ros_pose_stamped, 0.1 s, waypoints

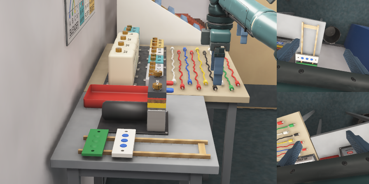R 350 -325 270, 0 0 -100, 0 100 0, 110. L 462 99 266, 0 0 -100, 0 100 0, 110. Base. Camera 557 1243 626, 9 -93 -35, -99 -10 1
right_pose: {position: {x: 0.3504, y: -0.3253, z: 0.2697}, orientation: {x: 0.000, y: 1.000, z: -0.001, w: 0.002}}
right_gripper: {position: 0.1100}
left_pose: {position: {x: 0.4624, y: 0.0989, z: 0.2662}, orientation: {x: 0.000, y: 1.000, z: -0.001, w: 0.002}}
left_gripper: {position: 0.1100}
base: {forward: 0.0000, left: 0.0000, turn_left: 0.000}

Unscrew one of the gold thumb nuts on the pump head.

right_pose: {position: {x: 0.3522, y: -0.3266, z: 0.2684}, orientation: {x: 0.000, y: 1.000, z: 0.000, w: 0.000}}
left_pose: {position: {x: 0.4642, y: 0.0977, z: 0.2653}, orientation: {x: 0.000, y: 1.000, z: 0.000, w: 0.000}}
base: {forward: 0.0665, left: -0.0486, turn_left: 0.019}
